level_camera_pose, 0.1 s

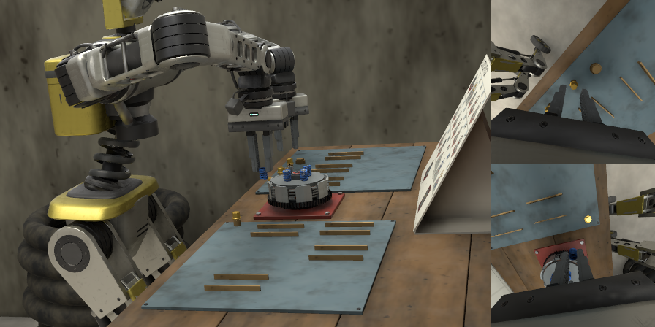R -3 361 1575, 0 100 0, -96 0 29, 16. L 62 409 1976, 0 100 1, 97 0 23, 28. Base. Camera 471, -2 22 98, 99 10 0
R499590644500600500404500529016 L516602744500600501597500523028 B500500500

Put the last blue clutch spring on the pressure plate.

R506587654500600500404500529011 L516602744500600500597500523028
